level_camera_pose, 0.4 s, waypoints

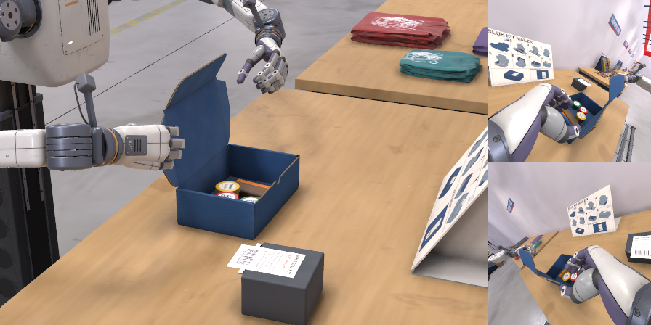R -160 544 1338, 5 35 93, 100 0 -5, 32, tips 15 24 124, 21 70 125, 4 70 126, -12 70 122, -27 72 109. L 13 565 1723, -57 50 -66, -68 17 72, 40, tips 15 -19 124, 21 -74 125, 4 -74 125, -12 -75 122, -27 -77 109. Base. Camera 1571, 0 41 91, 100 0 0
R460636584505535593600500495032t500500500i500500500m500500500r500500500l500500500 L503641681443550434432517572040t500500500i500500500m500500500r500500500l500500500 B500500500

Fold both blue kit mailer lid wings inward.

R460636584505535593600500494031t500499500r499500500l499500501 L495637686453535419413500550039i500501499
